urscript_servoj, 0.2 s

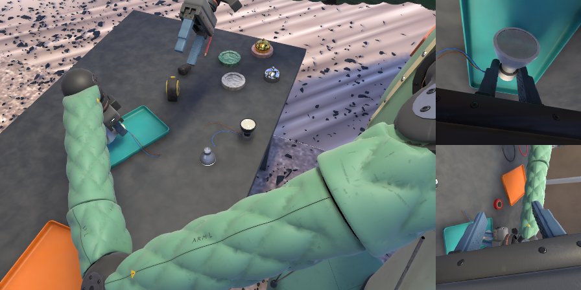R joints 54 38 -57 121 -85 61 -118, 612 49 330, -12 81 -57, -5 57 82, 70. L joints 46 34 -53 90 -111 88 116, 804 154 58, -7 -29 -96, 96 -28 2, 27. Torso joints 765. Camera 195 592 816, 33 -55 -77, -85 -52 0
servoj([0.9367, 0.6708, -0.9904, 2.1200, -1.4818, 1.0685, -2.0545]) # right
rq_move(94) # right
servoj([0.8003, 0.6013, -0.9296, 1.5750, -1.9304, 1.5364, 2.0202]) # left
rq_move(192) # left
set_torso([0.765])

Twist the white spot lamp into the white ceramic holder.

servoj([0.7921, 0.5962, -0.9416, 1.5525, -1.9462, 1.5267, 2.0115]) # left
rq_move(255) # left
